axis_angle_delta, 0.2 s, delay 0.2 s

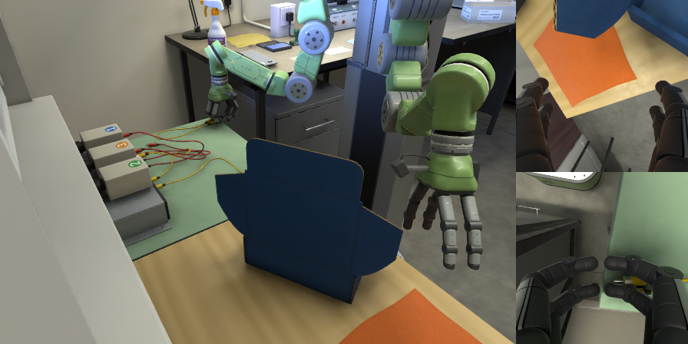R 274 -415 4, 0 1 -100, 98 17 0, 6, tips 18 -11 131, 18 10 131, -18 10 130, -18 -10 131. L 350 518 175, 22 26 -94, -48 -81 -34, 126, tips 18 74 147, 18 -74 147, -18 -74 147, -18 74 147. Base. Camera 838 744 619, -44 -71 -55, -84 54 -2

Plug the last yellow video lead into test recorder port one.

right position: 1.5 0.3 -0.3; rotation: -0.90 -0.44 0.00 0.1; gripper: 0.0; thumb: 0.0 1.1 -0.7; index: 0.0 -1.8 -1.1; middle: 0.0 -1.8 -1.1; ring: 0.0 1.9 -1.2
left position: 0.0 0.0 0.0
base: 0.0 0.0 0.0
